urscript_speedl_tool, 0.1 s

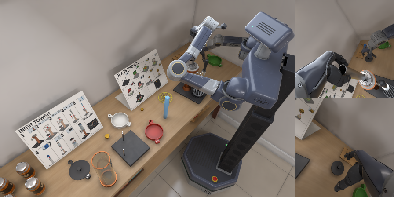R 410 1028 1323, 0 100 0, -71 0 71, 96, tips 15 -10 124, 24 103 125, 6 103 125, -10 40 66, -21 39 59. L 313 729 1108, -2 99 14, 13 14 -98, 28, tips 15 -24 124, 24 -65 125, 5 -69 126, -10 -43 56, -22 -42 51. Base. Camera 1196, 0 76 65, 100 0 0

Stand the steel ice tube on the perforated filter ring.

speedl(in_tool([0.000, 0.000, 0.000, 0.00, 0.00, 0.00]), a=5) # right
rq_move(0) # right
set_thumb([0.000, 0.000, 0.000]) # right
set_index([0.000, 0.000, 0.000]) # right
set_middle([0.000, 0.000, 0.000]) # right
set_ring([0.000, 0.000, 0.000]) # right
set_little([0.000, 0.000, 0.000]) # right
speedl(in_tool([0.017, 0.055, 0.011, 0.27, -0.01, 0.00]), a=5) # left
rq_move(219) # left
set_thumb([0.000, 0.000, 0.000]) # left
set_index([0.000, 0.000, 0.000]) # left
set_middle([0.000, 0.000, 0.000]) # left
set_ring([0.000, 0.000, 0.000]) # left
set_little([0.000, 0.000, 0.000]) # left
set_base([0.000, 0.000, 0.00])
